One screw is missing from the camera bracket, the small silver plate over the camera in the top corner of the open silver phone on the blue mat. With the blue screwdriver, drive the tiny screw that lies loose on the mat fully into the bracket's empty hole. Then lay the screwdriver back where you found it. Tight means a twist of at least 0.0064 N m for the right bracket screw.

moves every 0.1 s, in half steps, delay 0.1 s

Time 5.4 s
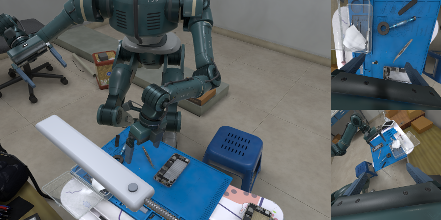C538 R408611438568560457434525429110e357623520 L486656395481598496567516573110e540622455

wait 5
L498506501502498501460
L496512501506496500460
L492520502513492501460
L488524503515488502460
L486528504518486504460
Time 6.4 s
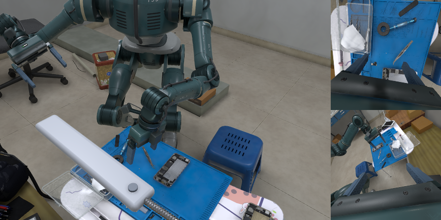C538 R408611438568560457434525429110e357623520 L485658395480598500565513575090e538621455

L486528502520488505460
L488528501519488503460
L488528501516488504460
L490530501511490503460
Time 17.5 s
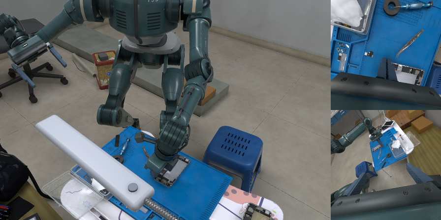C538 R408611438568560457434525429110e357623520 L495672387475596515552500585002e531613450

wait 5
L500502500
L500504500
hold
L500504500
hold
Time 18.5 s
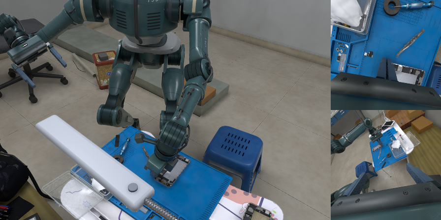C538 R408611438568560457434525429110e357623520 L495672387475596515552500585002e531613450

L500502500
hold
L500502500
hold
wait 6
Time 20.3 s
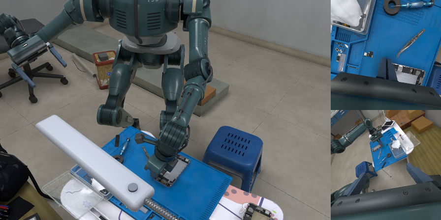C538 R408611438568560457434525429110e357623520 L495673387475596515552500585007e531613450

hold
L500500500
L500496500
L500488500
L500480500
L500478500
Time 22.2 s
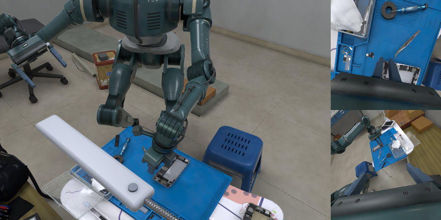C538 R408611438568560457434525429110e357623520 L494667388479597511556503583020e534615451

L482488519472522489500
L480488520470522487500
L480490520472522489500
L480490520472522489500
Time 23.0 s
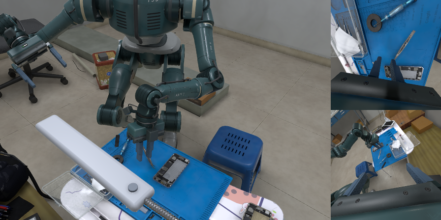C538 R408611438568560457434525429110e357623520 L486663396494596474581520556026e544626459

L479496520472522489500
L479496520472522489500
L479498520472522487500
L479500520470522487500
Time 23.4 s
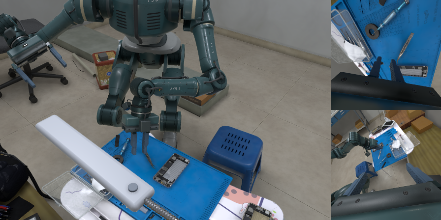C538 R408611438568560457434525429110e357623520 L482662400496590456590523538026e547629462

L478498518470522489500
L478500518472522489500
L479502520472522489500
L477504521472522489500
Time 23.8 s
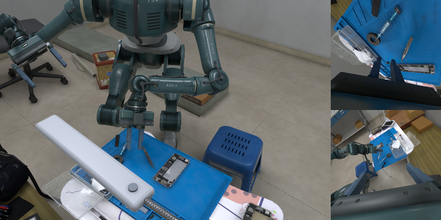C538 R408611438568560457434525429110e357623520 L477661404495579438596520518026e549630464

L477504521470522487500
L477504521470522487500
L477506521472522489500
L477508521472522489500
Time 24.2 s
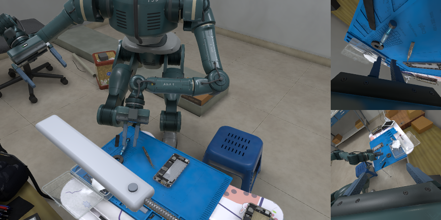C538 R408611438568560457434525429110e357623520 L472662409490564424599513499026e551632466

L475508521470522489500
L477508523472520489500
L482508517477516492500
L487506512484512494500
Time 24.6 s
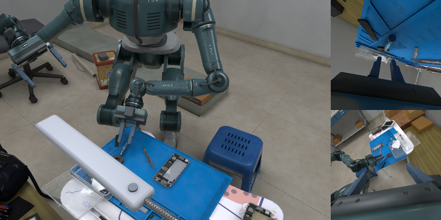C538 R408611438568560457434525429110e357623520 L467664413483549415598503482026e552634468

L491504506491506496500
hold
hold
hold
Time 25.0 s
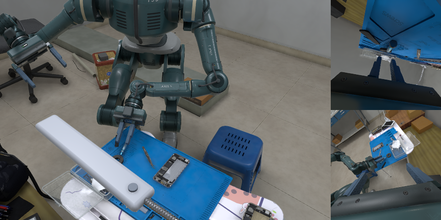C538 R408611438568560457434525429110e357623520 L466665414481545413598500478026e551635468

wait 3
L502508499
L502518499
L502528499500498500500
L500530500500496500500
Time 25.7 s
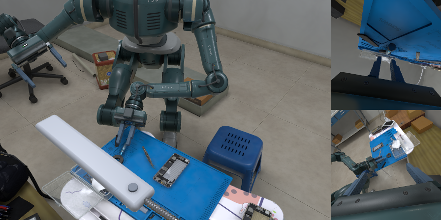C538 R408611438568560457434525429110e357623520 L466667414481545413598500478026e551635469

L500526500
L502518499
L502510499
hold
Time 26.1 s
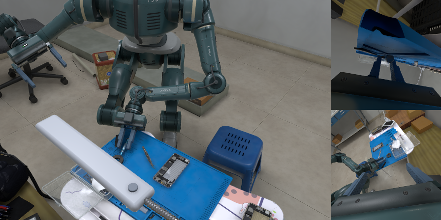C538 R408611438568560457434525429110e357623520 L466671414482545412598500480026e550637470

hold
L500500500501498502474
hold
L500500500500500500500
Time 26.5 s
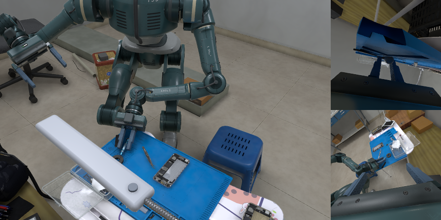C538 R408611438568560457434525429110e357623520 L466672414483545412598501481020e550637470

hold
hold
hold
hold
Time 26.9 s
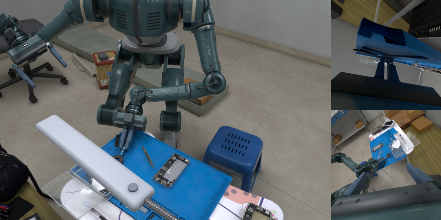C538 R408611438568560457434525429110e357623520 L466672414482545412598500480009e550637470

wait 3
L500480500
L502462499502498501500
L505460497512492505500
L509472495521488509500
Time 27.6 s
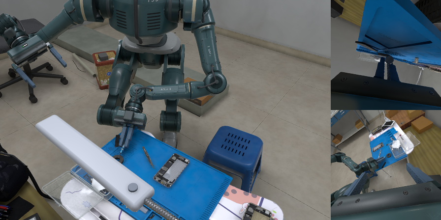C538 R408611438568560457434525429110e357623520 L467668414483545413598501481009e551636470

L511480495528484511500
L513486494530482513500
L513488494530482513500
L515490494530482513500
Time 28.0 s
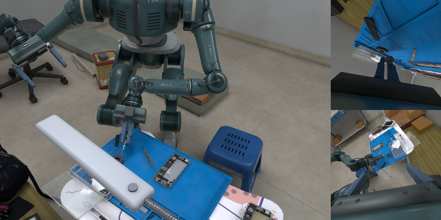C538 R408611438568560457434525429110e357623520 L469663413488559420599511492009e550635468

L514490492530482513500
L514490492530480513500
L514490492530480513500
L514490492530480513500
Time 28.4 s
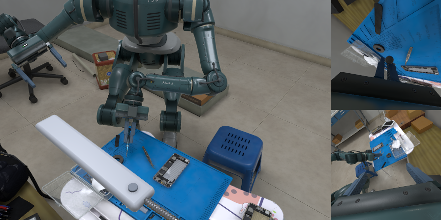C538 R408611438568560457434525429110e357623520 L472661412491574434598520509009e549633466

L516490490531482514500
L516490490530482513500
L517492487530480513500
L517492487530480513500
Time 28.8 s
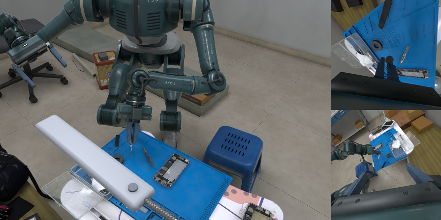C538 R408611438568560457434525429110e357623520 L475659410491586450593525527009e547632465

L519492485530480513500
L519492485528480513500
L518494483528480513500
L520494480528480513500
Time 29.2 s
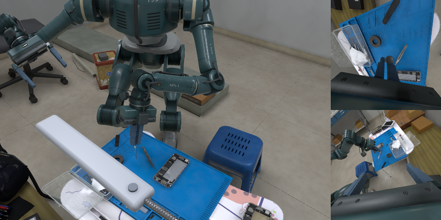C538 R408611438568560457434525429110e357623520 L478658407489594467586526544009e545630463

L521494480528480513500
L523494477528480513500
L524498475528480513500
L524498473528480513500
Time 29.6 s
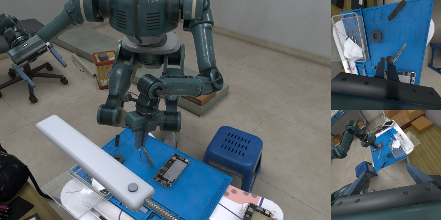C538 R408611438568560457434525429110e357623520 L483657403482598487575522563009e543628460

L523498471529478515500
L525498468529478515500
L528500466526478514500
L529500463526480514500
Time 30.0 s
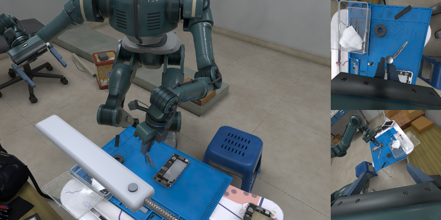C538 R408611438568560457434525429110e357623520 L488656397472596504562514577009e541623457

L531502461527480516500
L528504459526480514500
L526506464520482511500
L518504476515488508500
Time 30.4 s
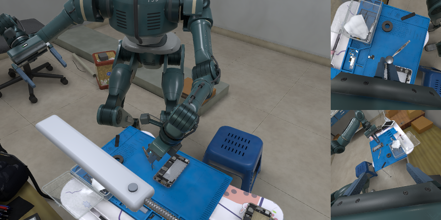C538 R408611438568560457433525429110e357623520 L494657389461590518549504587009e537614451

L513502488507494504500
hold
hold
L500502500
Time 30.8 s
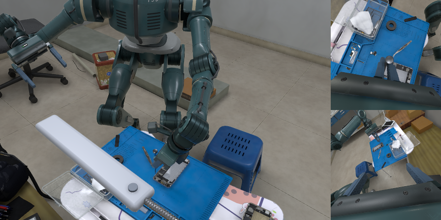C538 R408611438568560457434525429110e357623520 L497657386456587522544500590009e535607448

hold
hold
hold
L500500500500490500500
L500500500500480500500
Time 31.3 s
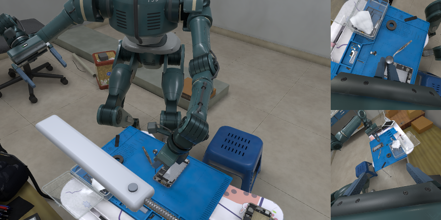C538 R408611438568560457434525429110e357623520 L497657386456587522544500590009e534607448

L502500501501468502500
L502500499501460502500
L500500500500446500500
L500500500500434500500
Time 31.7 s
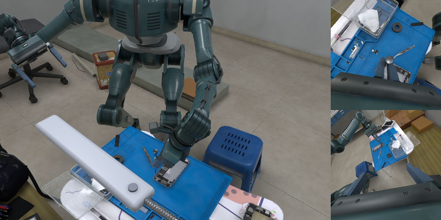C538 R408611438568560457434525429110e357623520 L497657386452587512525500597009e540616452

L501500502500426500500
L501500502501424502500
L500498500501424502500
L500500500500424500500
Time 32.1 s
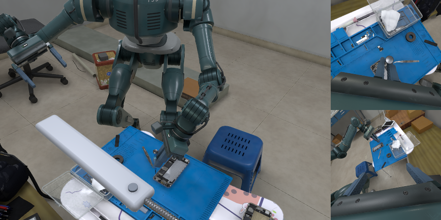C538 R408611438568560457434525429110e357623520 L497657386453587487475501597009e546629462

L498500501500422500500
L498500501500424500500
L500500500501430502500
L498500501501436502500
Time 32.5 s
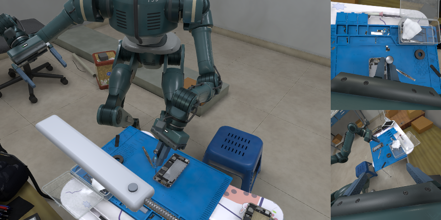C538 R408611438568560457434525429110e357623520 L497657386464587466432501574009e545637469

L500500500500448500500
L498500501500464500500
L500502500500482500500
hold
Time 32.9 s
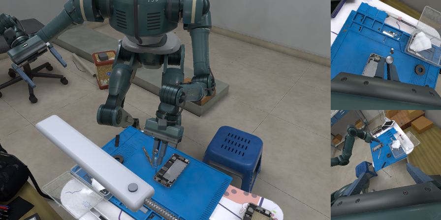C538 R408611438568560457434525429110e357623520 L497657386482587454407501538009e539640472

hold
L500500500500500500500
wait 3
L500500500500488500500
L500500500500474500500
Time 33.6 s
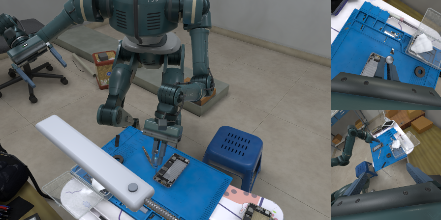C538 R408611438568560457434525429110e357623520 L497657386483587453406501534009e539640472

L498500501500456500500
L500500500500444500500
L498500501500434500500
L498500501500428500500
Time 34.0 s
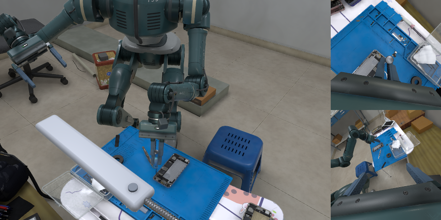C538 R408611438568560457434525429110e357623520 L497657386500587450400501502009e533641473

L498500501500424500500
L500500500500422500500
L500500500500422500500
L498502501500424500500
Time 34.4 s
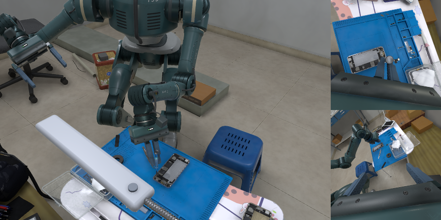C538 R408611438568560457434525429110e357623520 L497658386526587457414501449009e520638471

L498502501500428500500
L500500500500432500500
L500500500500440500500
L498500501498450501500
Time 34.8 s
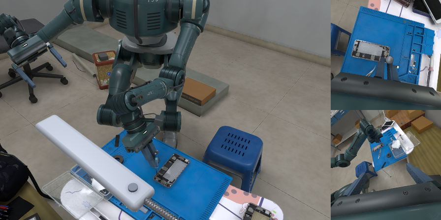C538 R408611438568560457434525429110e357623520 L497658386544587475450501414009e508628465

L498500501498462501500
L500500500501474502500
L502500499501486502500
hold
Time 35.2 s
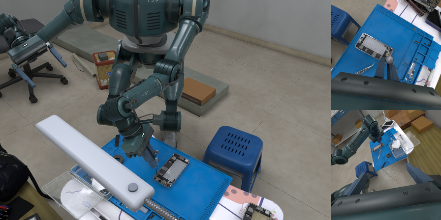C538 R408611438568560457434525429110e357623520 L497658386548587487472501404009e504619461

hold
hold
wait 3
L498504501
L498508501502502499500
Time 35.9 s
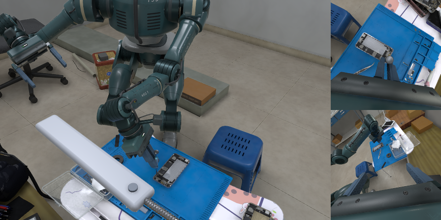C538 R408611438568560457434525429110e357623520 L497658386548587487473500404009e504619460

L498510501
L498510499
L498508501
L500506500
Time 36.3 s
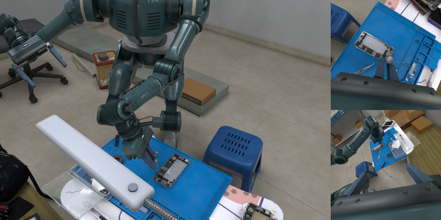C538 R408611438568560457434525429110e357623520 L496660386548587487472501404009e504619460

L500504500
L500504500
L500504500
hold
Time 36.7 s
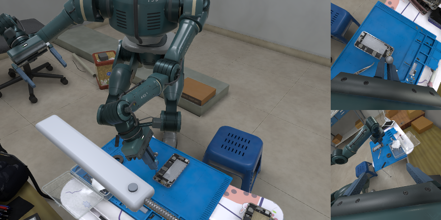C538 R408611438568560457434525429110e357623520 L496661386548587487472501404009e503619460

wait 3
L500504500500504500500
L500502500500510500500
L500502500501518502500
L500502500501524502500
L500502500500530500500
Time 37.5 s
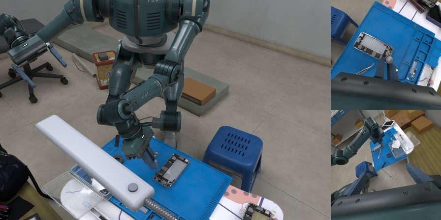C538 R408611438568560457434525429110e357623520 L496661386547587484466501406009e504621462

L500502500500534500500
L501502502500536500500
L502502501500536500500
L502502499500538500500
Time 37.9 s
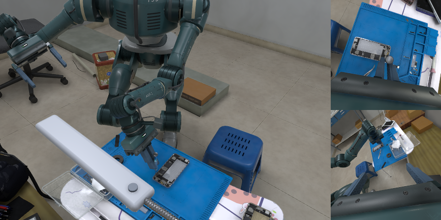C538 R408611438568560457434525429110e357623520 L496661386542587473445501416009e508628466

L502502499500540500500
L502502499500544500500e537530515
L502502499500546500500
L502502499502548499500
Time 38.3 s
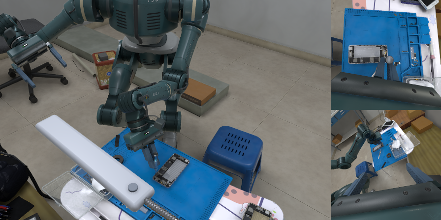C538 R408611438568560457434525429110e357623520 L496661386534587464427500432009e514635470

L500500500502550499500
L502500499500552500500
L502500499500554500500
L500500500500556500500
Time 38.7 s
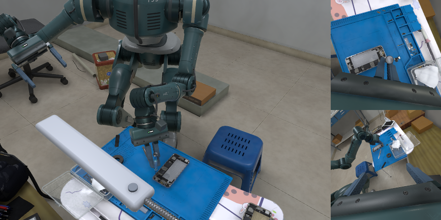C538 R408611438568560457434525429110e357623520 L497661386517587454406501466009e522640473

L500500500500556500500
L502500499500554500500
L502500499500550500500
L500502500500540500500
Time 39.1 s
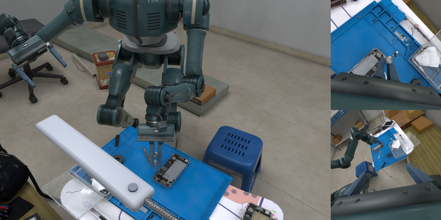C538 R408611438568560457434525429110e357623520 L497661386498587451400501506009e531642474

L500502500500528500500
L500502500500514500500
hold
hold
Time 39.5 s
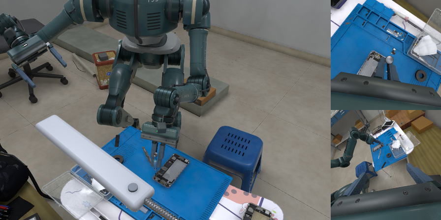C538 R408611438568560457434525429110e357623520 L497661386487587452404501527009e536642474

hold
hold
L500502500502510499500
L500502500502520499500
L502502499500532500500
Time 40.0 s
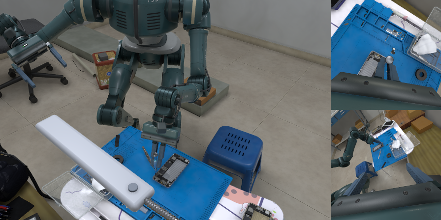C538 R408611438568560457434525429110e357623520 L497661386485587453405501531009e536642474

L500500500500542500500
L501500498500550500500
L499500498500554500500
L499500498500554500500
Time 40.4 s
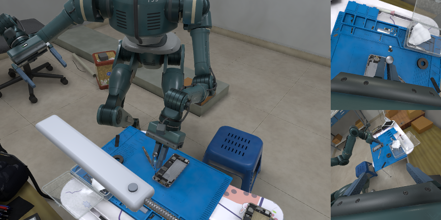C538 R408611438568560457434525429110e357623520 L497661386472587460419501559009e541640472

L500500500500554500500
L500500500500554500500
L502500499500554500500
L499500498500556500500
